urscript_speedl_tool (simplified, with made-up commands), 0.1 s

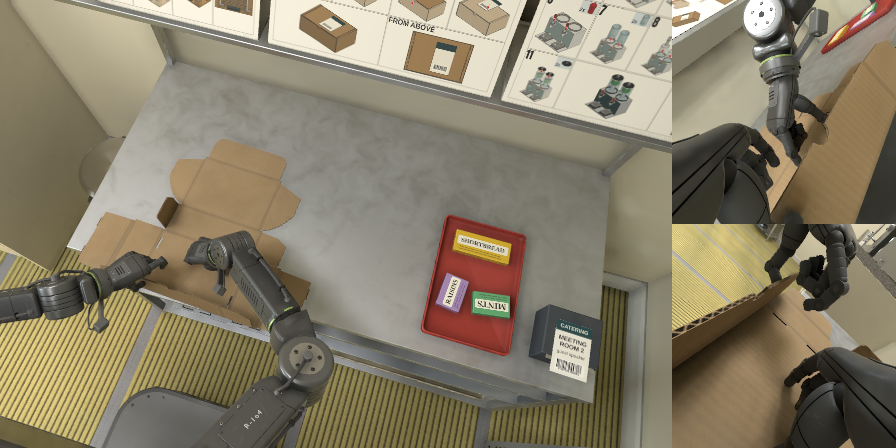R -279 1096 350, 0 100 0, -95 0 32, 45, tips 13 1 104, 13 80 105, 5 37 63, -8 34 56, -18 33 50. L -380 1046 313, 22 95 20, -73 30 -61, 29, tips 12 -11 90, 13 -68 91, 5 -37 62, -8 -34 55, -18 -33 50. Base. Camera 1829, 2 92 39, 100 -2 0

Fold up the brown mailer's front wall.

right: speedl(in_tool([0.000, 0.000, 0.000, 0.00, 0.00, 0.00]), a=5)
right: rq_move(160)
right: set_thumb([0.000, 0.000, 0.000])
right: set_index([0.000, 0.000, 0.000])
right: set_middle([0.000, 0.000, 0.000])
right: set_ring([0.000, 0.000, 0.000])
right: set_little([0.000, 0.000, 0.000])
left: speedl(in_tool([-0.120, 0.134, -0.023, 0.09, -0.05, -0.23]), a=5)
left: rq_move(140)
left: set_thumb([0.002, 0.017, 0.011])
left: set_index([0.000, -0.010, 0.010])
left: set_middle([0.000, 0.000, 0.000])
left: set_ring([0.000, 0.000, 0.000])
left: set_little([0.000, 0.000, 0.000])
set_base([0.000, 0.000, 0.00])
